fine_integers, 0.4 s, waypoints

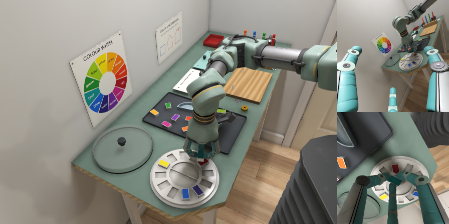R 407 -255 869, 1 -4 -100, 16 99 -4, 20, tips 0 -17 145, 16 9 146, -16 9 146. L 425 107 1051, 23 -97 -7, -97 -22 -4, 142, tips 0 82 147, 71 -41 147, -71 -41 147. Base. Camera 476 229 1460, 4 -75 -66, -100 0 -6
40685,-25507,86892,2497,31150,-608,1982,0,-1683,14533,1629,894,14563,-1617,862,14555,42499,10700,105052,14185,-11722,13625,14210,0,8200,14657,7110,-4103,14652,-7109,-4106,14652,0,0,0

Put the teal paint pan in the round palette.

47597,-17715,86760,6771,30172,-930,495,0,-1047,14249,656,431,14105,-650,379,14086,42495,10732,105050,14195,-11725,13612,14210,0,8202,14656,7111,-4104,14652,-7110,-4106,14652,-7,8,1
